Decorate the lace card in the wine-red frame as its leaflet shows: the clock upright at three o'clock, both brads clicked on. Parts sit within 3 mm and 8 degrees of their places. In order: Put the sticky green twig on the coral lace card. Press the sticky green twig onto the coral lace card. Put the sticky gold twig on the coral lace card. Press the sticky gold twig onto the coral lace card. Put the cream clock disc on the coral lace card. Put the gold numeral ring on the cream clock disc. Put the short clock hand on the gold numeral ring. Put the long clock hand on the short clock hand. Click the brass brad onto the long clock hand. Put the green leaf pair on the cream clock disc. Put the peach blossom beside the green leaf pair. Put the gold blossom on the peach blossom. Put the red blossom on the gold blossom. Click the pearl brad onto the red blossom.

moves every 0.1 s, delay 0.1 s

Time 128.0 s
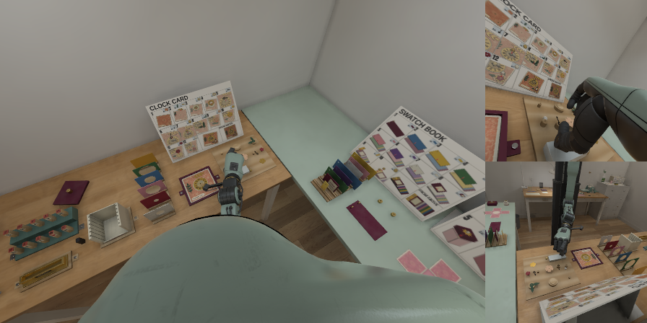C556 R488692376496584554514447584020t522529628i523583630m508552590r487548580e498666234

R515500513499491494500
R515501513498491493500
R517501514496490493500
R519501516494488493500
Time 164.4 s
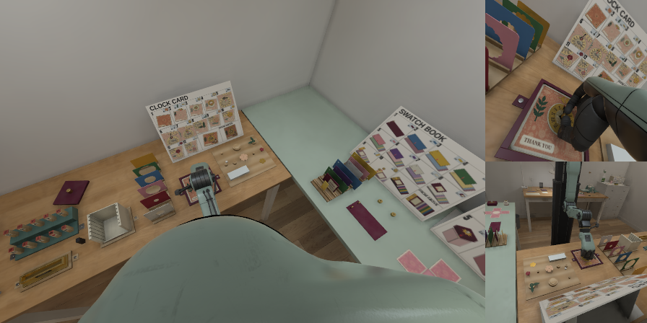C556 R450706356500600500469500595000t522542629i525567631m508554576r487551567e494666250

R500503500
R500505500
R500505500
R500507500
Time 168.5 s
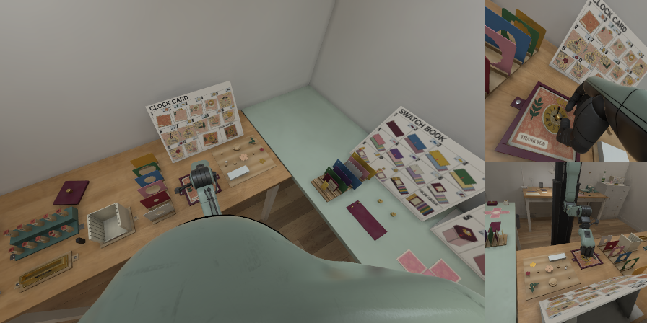C556 R452700355500600500469499595008t522537629i524575631m508553589r487548579e495666250

R500498500t500498500i500502500
R503493502502500501500
R507487505506499502500
R513486511514498504500
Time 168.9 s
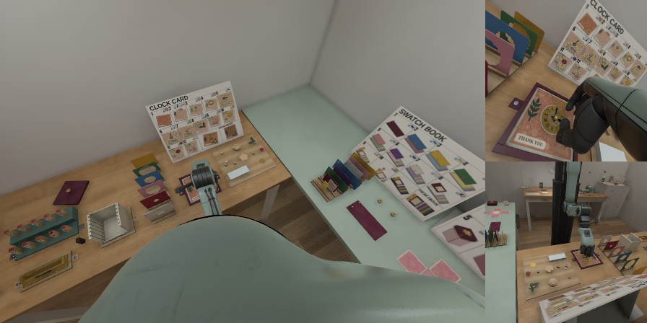C556 R453698356499600503469497595010t522536629i524577631m508553589r487548579e495666250

R519487516520498506500
R524489519523498506500
R526492522525498505500
R526495523523499503500
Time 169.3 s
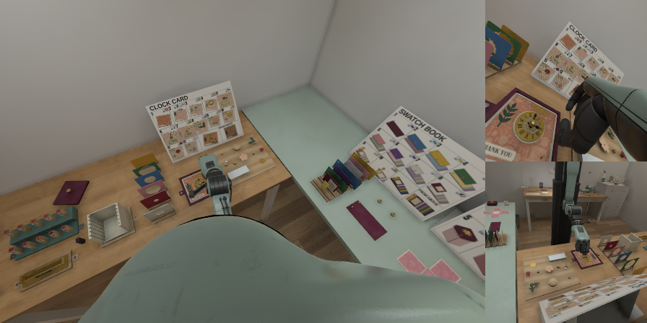C556 R461692365490594532467466588011t522536629i524577631m508553589r487548579e498666241

R525497523520500501500
R525499523518500499500
R528500526515500497500
R531500530511500496500
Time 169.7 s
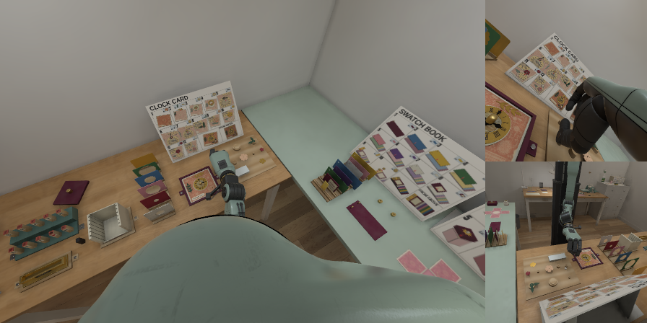C556 R473690377489581558466442574011t522536629i524577631m508553589r487548579e497666236

R534501535506499495500
R538501541500499493500
R537502542492499492500
R533503539485498493500
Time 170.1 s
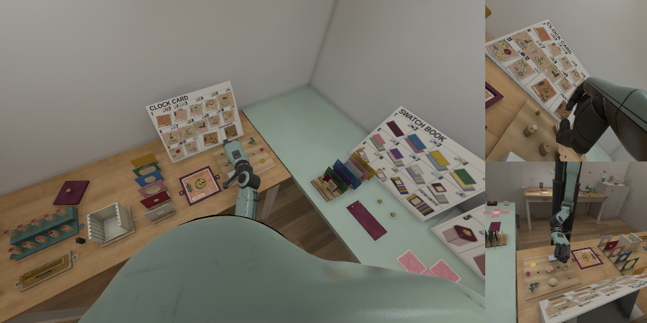C556 R489690394495578562460442571011t522536629i524577631m508553589r487548579e498666250

R530504535482499495500
R527505530481499497500
R523506526480499498500
R520506524481499498500
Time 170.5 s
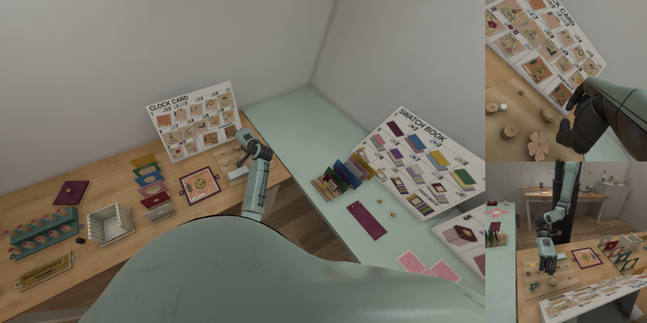C556 R502693407498592538454465582011t522536629i524577631m508553589r487548579e503660276

R517508521483499499500
R514510518484499500500
R513511516485499500500
R510511512489499500500
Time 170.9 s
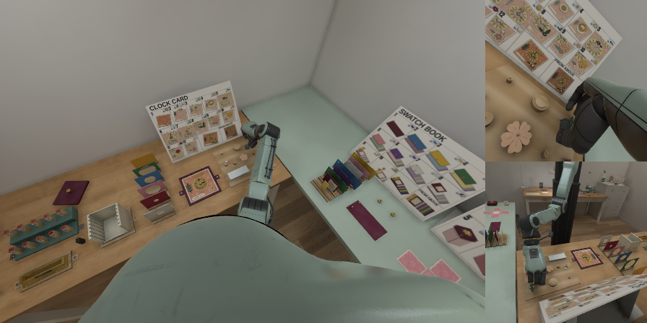C556 R509698415498599512452489587011t522536629i524577631m508553589r487548579e509649298

R506512507494499500500
R503508503497500500500
R501503501
hold
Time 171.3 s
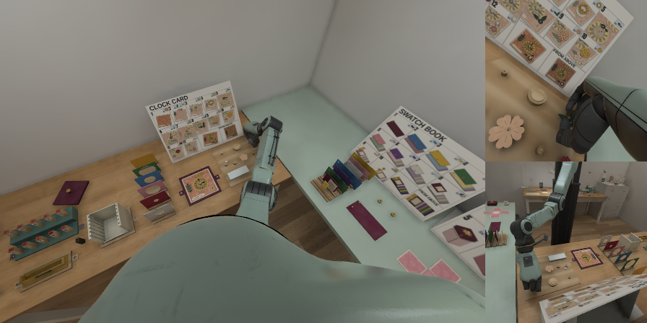C556 R511702418498600502452497587011t522536629i524577631m508553589r487548579e512641308

hold
R501500500
R502501500500501500500
R501503500
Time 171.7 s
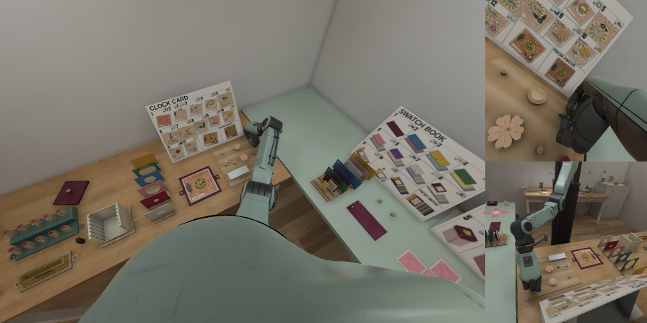C556 R512703418498600503452497588011t522536629i524577631m508553589r487548579e512641308

R500504500500501500500
R500504500
R500504500
R500503500
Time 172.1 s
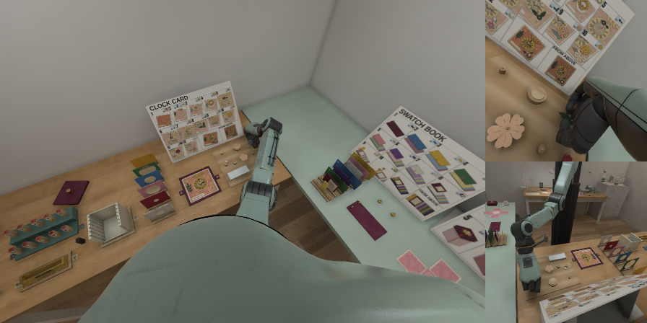C556 R512705418498600503453497588011t522536629i524577631m508553589r487548579e512641308

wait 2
Rt500502500i500498500
Rt500505500i500495500
Ri500495500
Ri501495500
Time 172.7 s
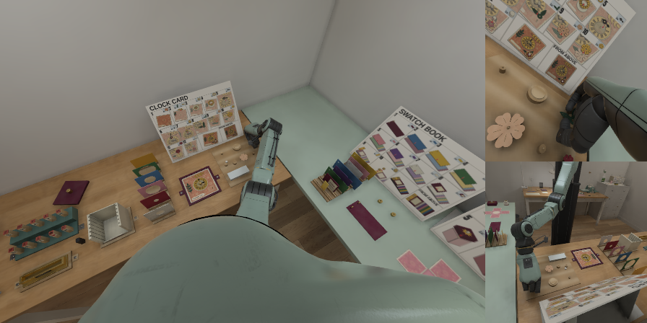C556 R512705418498600503453497588008t522538629i524575631m508553589r487548579e512641309

Ri501495500
Ri501495500
Rt500502500i500495500
Rt500504500i500495500
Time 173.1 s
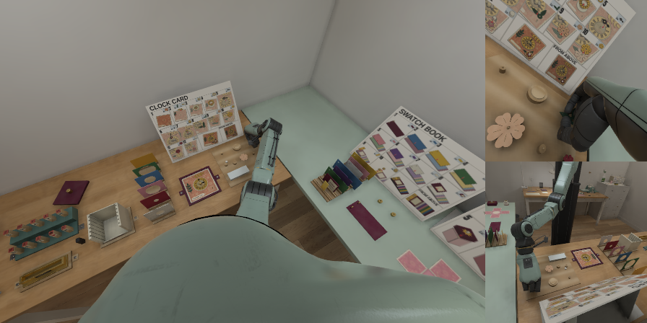C556 R512705418498600503453497588001t522541629i525569631m508553589r487548579e512641308

Rt500504500i500495500
Rt500500499i500499499
R500501500t501502498i501497498m500500499r500500499
Rt501504497i501496497m500499496r500500496
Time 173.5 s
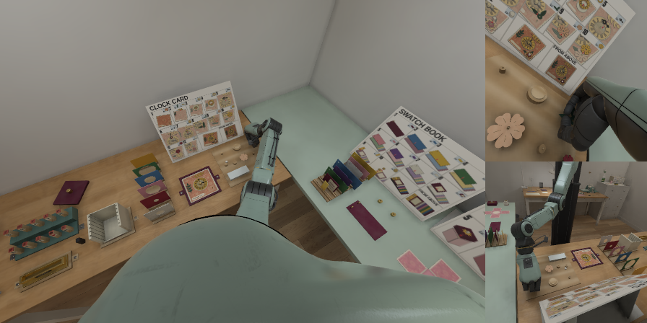C556 R512705418498600503453497588000t522542630i525565632m508553589r487548579e512641309

hold
Rm500500496r500500496
Rm500500496r500500497
R500498500m500500496r500500497
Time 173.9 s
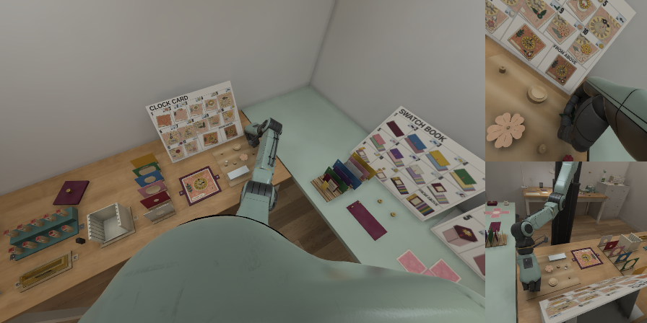C556 R512705418498600503453497588000t522542629i525565631m508552585r487548575e512641309

R500496500m500500496r500501497
R500493500
R500491500m500501497r500501498
R500491500
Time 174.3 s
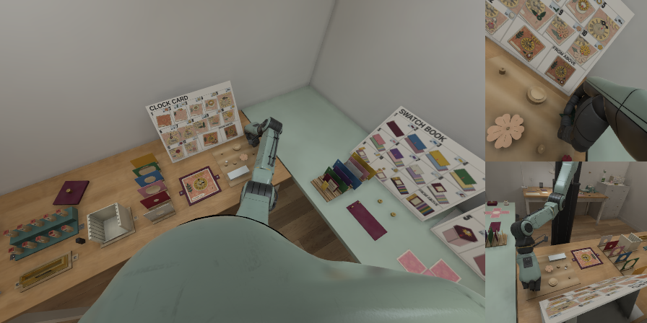C556 R512703418498600503453497588000t522542629i525565631m508552580r487549571e512641308

R500491500m500501498r500501498
R500494500
hold
hold
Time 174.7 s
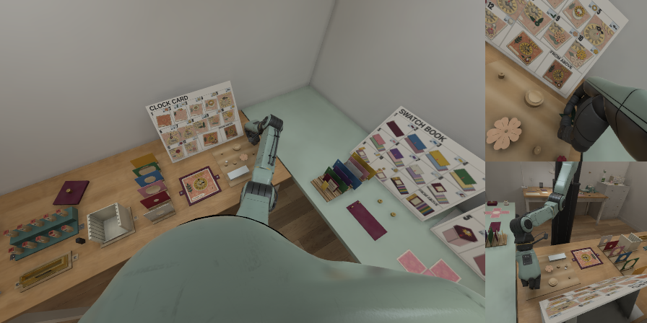C556 R512700418498600503453497588000t522542629i525565631m508554578r487550569e512641308

hold
R498494498502500500500
R496489495505500499500
R492489488509500499500
R489490483512501500500
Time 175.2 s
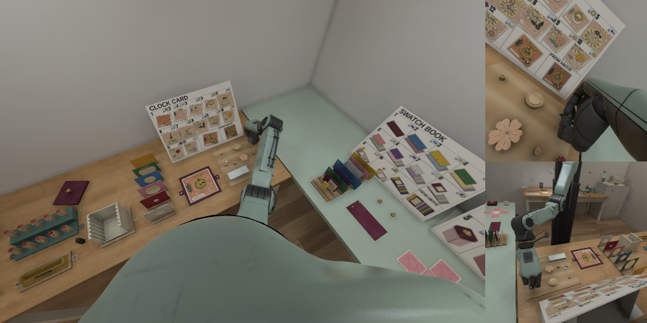C556 R511698417499600507453494588000t522542629i525565631m508554578r487550569e511644305

R486491479514501500500
R484493475517501500500
R482495472518501500500
R480496469518501501500
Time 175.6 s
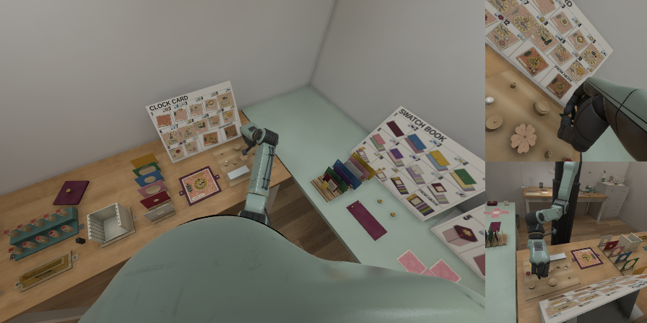C556 R505693409499596528454475585000t522542629i525565631m508554578r487550569e506656286

R477497467518500502500
R475499464517500503500
R472500460514501504500
R469501455510501505500
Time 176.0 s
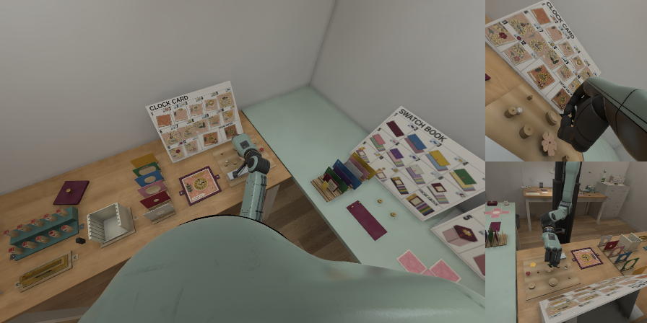C556 R496691395498585553456452576000t522542629i525565631m508554578r487550569e500665260

R467502454504500506500
R466504455497500506500
R468505459490500504500
R471506464484500502500
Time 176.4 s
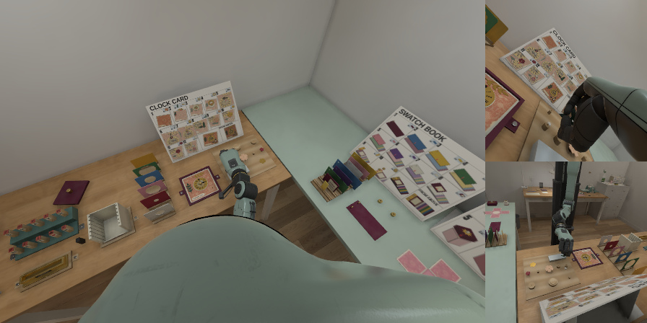C556 R481691376492581558461444573000t522542629i525565631m508554578r487550569e497666237

R472508467480500501500
R472511468476501499500
R474516469474501497500
R476521473475501495500
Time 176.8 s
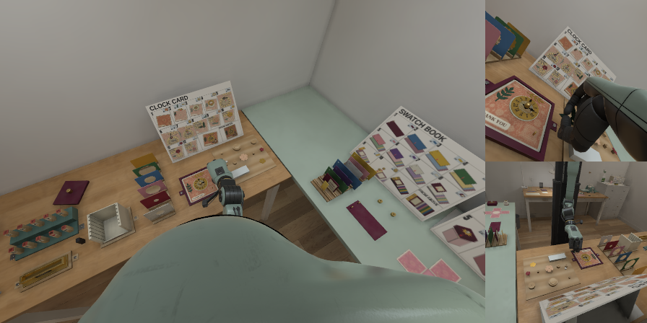C556 R468695359492594532462467587000t522542629i525565631m508554578r487550569e498665232

R481523480479501495500
R490519490488501497500
R497512496495500499500
R500505499
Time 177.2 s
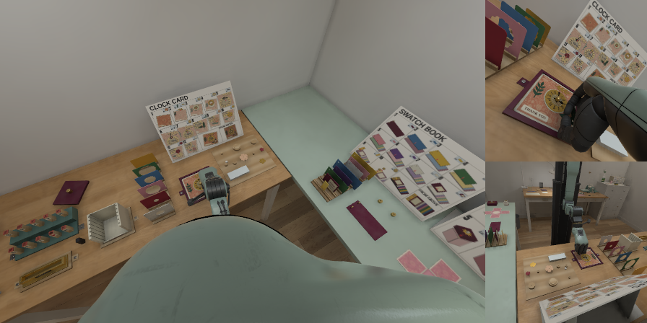C556 R461705349499600505463495593000t522542629i525565631m508554578r487550569e498666238

R500501500
hold
hold
hold
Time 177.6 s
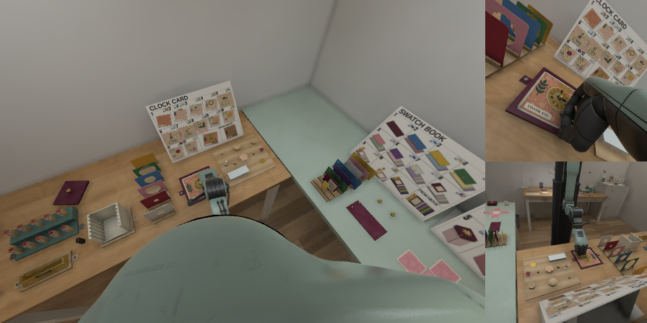C556 R461706349499600503463496593000t522542629i525565631m508554578r487550569e498666239

R500501500
R500502500
R500502500
R500503500
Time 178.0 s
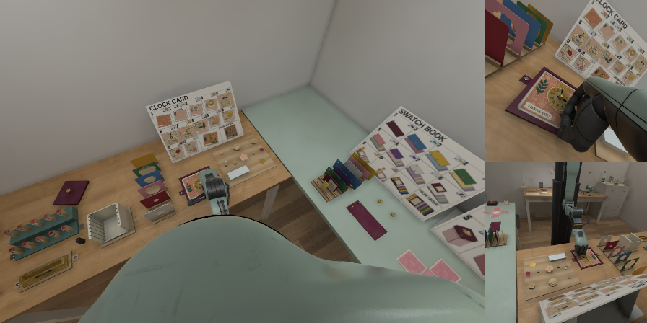C556 R460706349499600503463496593000t522542629i525565631m508554578r487550569e498666239

R500503500
R500503500
R500503500
hold
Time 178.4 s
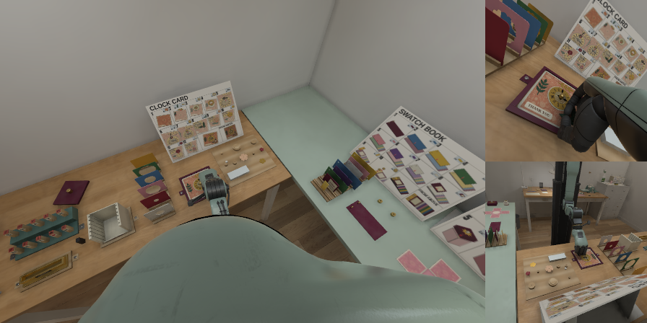C556 R460707349499600504463496593000t522542628i525565631m508554578r487550569e498666239

hold
hold
R500500500
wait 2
R500501500
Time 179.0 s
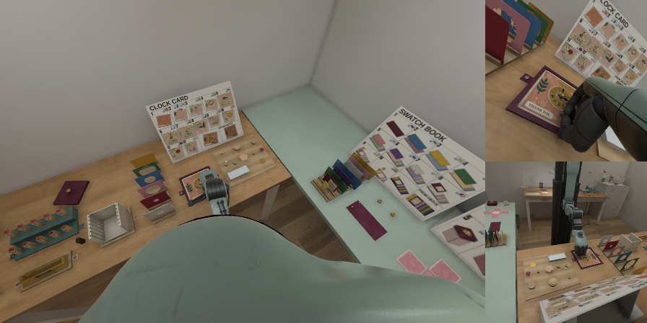C556 R460708349499600503463496593000t522542628i525565631m508554578r487550569e498666238

R500502500t500503499i500498499
R500502500t500501500i500499500
Rt500499500i500501500
hold
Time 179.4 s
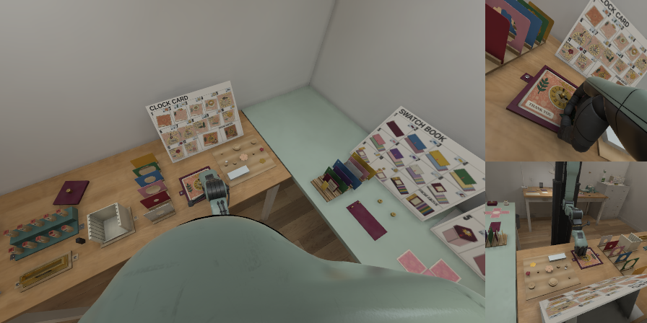C556 R460708349499600503463496593000t522542629i525565631m508554578r487550569e498666238

Rt500498500i500502500
Rt500498500
Rt500496500i499503500
Rt500495500i499503500
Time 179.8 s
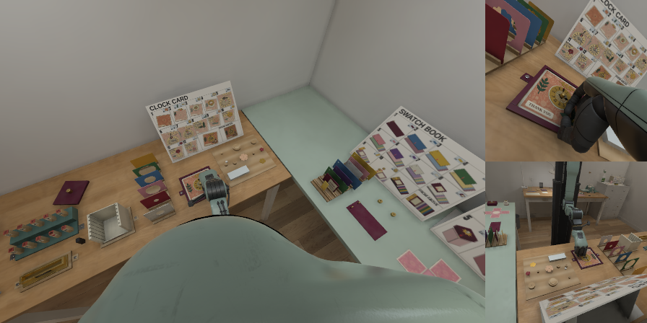C556 R460708349499600503463496593000t522541628i525567631m508554578r487550569e498666238

Rt501495501i500502500
Rt500495501i500501500
hold
R500499499
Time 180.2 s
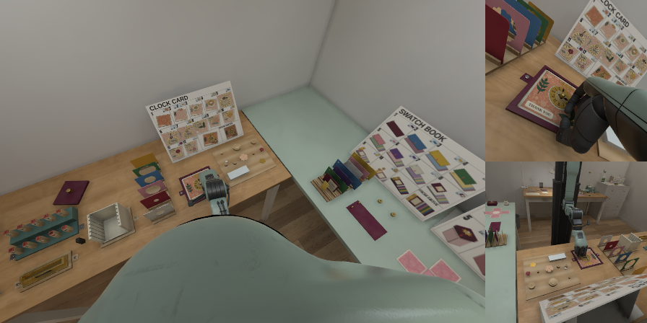C556 R460708349499600503463496593006t522537628i524569631m508554578r487550569e498666238

R500496499
R500492500
R501489500t500502501i500503500m500499504r500499504
R504488499t500504500m500500507r500499506
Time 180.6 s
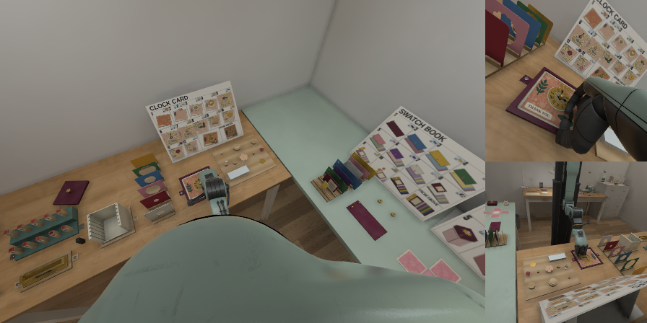C556 R460706349499600503463496593008t522534629i524570631m508554578r487550569e498666239

R506489498t500505500m500500507r500499507
R505493498m499500507r500499506
Rr500499504
Rt500501500m500499503
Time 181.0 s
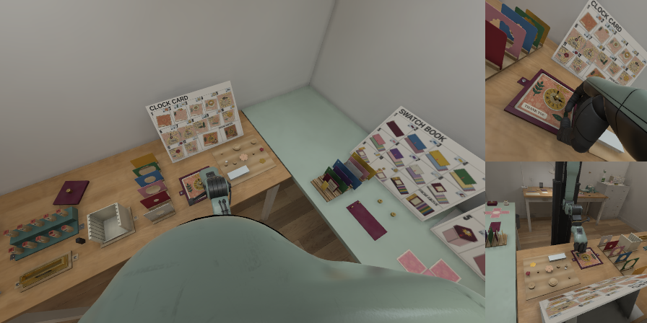C556 R462702348498600504463496593005t522539629i524573631m508553587r487548578e498666238

Rr500500501
R500499500t500498500i499502500m500500501r500500501
R502494502502501501500t500495500i499506500
R506488505505504501500t500491500i499509499
R513485511509510503500t500490501i499510500
